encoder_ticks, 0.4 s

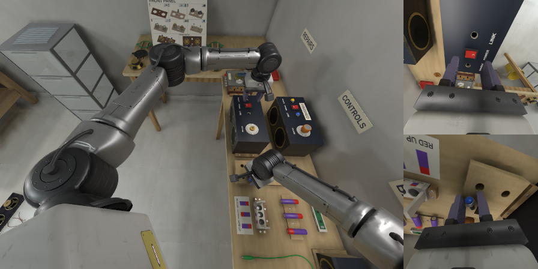R joints 95 -2 -124 89 96 -56 -85, 455 72 41, 0 0 -100, 13 99 0, 26. L joints 88 43 -89 74 89 -90 -94, 629 331 192, -1 0 -100, -83 56 0, 47. Torso joints 320. Base. Camera 196 57 653, 27 43 -86, 84 -54 0
3126,2030,640,3066,3145,1406,1083,26,3049,2541,1038,2885,3061,1028,977,47,320,0,0,2048

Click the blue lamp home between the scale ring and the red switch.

3110,2033,653,3017,3155,1388,952,26,3049,2541,1038,2885,3061,1028,977,47,320,0,0,2048
